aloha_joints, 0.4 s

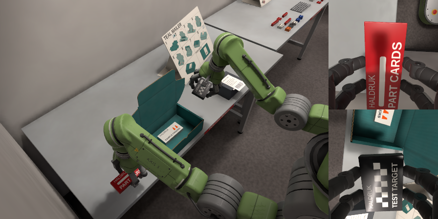R joints -9 -10 80 59 49 -142 48, 562 -143 231, 34 -5 -94, 91 25 32, 53, tips 18 -36 147, 18 33 147, -18 34 146, -18 -35 146. L joints 13 -5 77 44 61 -147 47, 532 299 152, 6 0 -100, -100 0 -6, 45, tips 19 31 146, 18 -30 146, -18 -30 146, -18 31 147. Torso joints 765. Base. Camera 167 495 893, 48 -49 -73, -73 -68 -2
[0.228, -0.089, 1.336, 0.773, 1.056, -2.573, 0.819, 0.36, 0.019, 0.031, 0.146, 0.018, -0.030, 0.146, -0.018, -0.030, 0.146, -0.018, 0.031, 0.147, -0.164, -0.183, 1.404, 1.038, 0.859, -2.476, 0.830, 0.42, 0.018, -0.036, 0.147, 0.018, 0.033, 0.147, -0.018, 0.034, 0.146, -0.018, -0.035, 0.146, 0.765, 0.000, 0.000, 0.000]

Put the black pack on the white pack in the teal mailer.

[0.229, -0.090, 1.338, 0.772, 1.059, -2.575, 0.820, 0.24, 0.019, 0.020, 0.144, 0.018, -0.012, 0.142, -0.018, -0.013, 0.142, -0.018, 0.013, 0.142, -0.263, 0.113, 1.216, 0.599, 0.872, -2.367, 1.136, 0.30, 0.018, -0.025, 0.145, 0.018, 0.015, 0.143, -0.018, 0.016, 0.143, -0.018, -0.017, 0.143, 0.765, 0.000, 0.000, 0.000]
